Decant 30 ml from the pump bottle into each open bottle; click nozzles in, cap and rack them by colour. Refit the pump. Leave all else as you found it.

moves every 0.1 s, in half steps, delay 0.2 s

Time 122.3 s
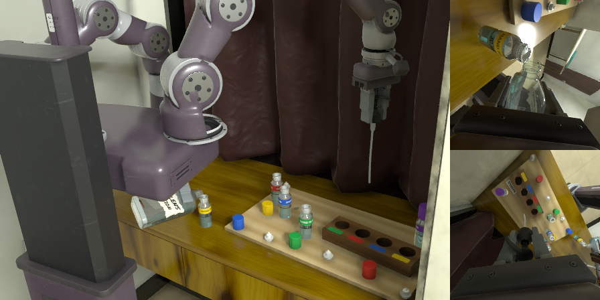C524 R577609519500600500411500455029e525509501 L462670530527556422532418452056e444569575

hold
hold
hold
hold
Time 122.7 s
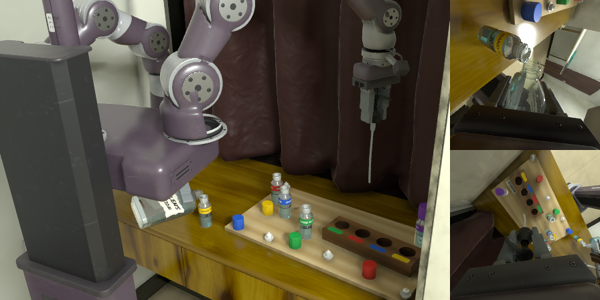C524 R577609519500600500411500455029e525509501 L462670530527556422532418452056e444569575

hold
hold
hold
hold
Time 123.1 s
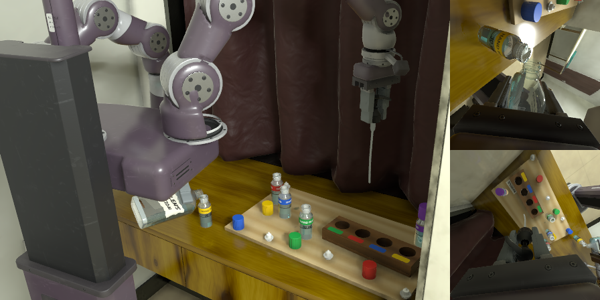C524 R577609519500600500411500455029e525509501 L462670530527556422532418452056e444569575

hold
hold
hold
hold
